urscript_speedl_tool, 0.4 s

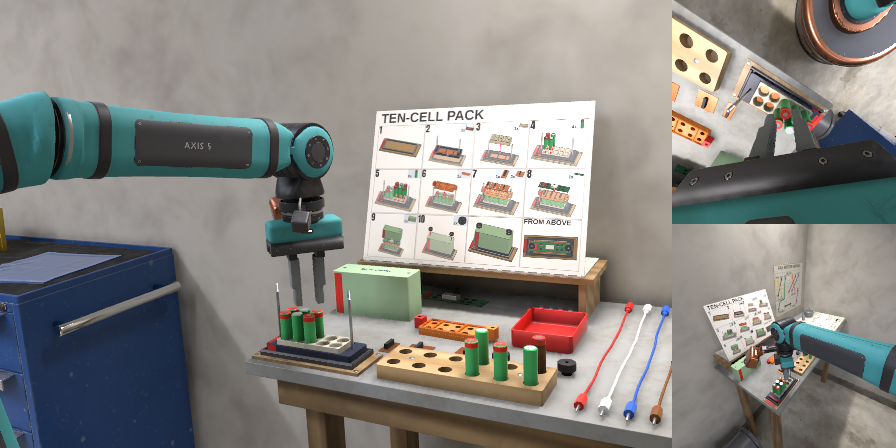R -62 305 1025, 0 100 0, -97 0 -25, 23. Base. Camera 412, -1 19 98, 100 7 0

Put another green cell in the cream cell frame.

speedl(in_tool([0.095, -0.125, -0.087, 0.00, 0.00, -0.50]), a=5)
rq_move(202)
set_base([0.000, 0.000, 0.000])
